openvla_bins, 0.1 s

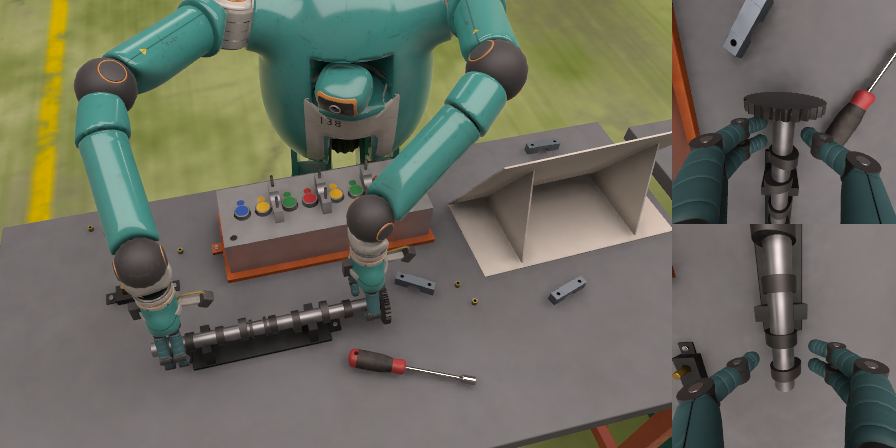R -275 202 1021, 1 62 78, 23 76 -61, 53, tips 0 -36 145, 12 35 147, -12 34 147. L 53 138 1067, 1 63 78, 23 76 -61, 36, tips 0 27 146, 12 -26 147, -12 -26 147. Base. Camera 991, -1 -62 -78

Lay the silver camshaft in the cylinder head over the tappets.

128 130 130 128 128 128 109 128 128 128 128 128 128 128 128 128 128 130 130 128 128 128 74 128 128 128 128 128 128 128 128 128 128 128 128
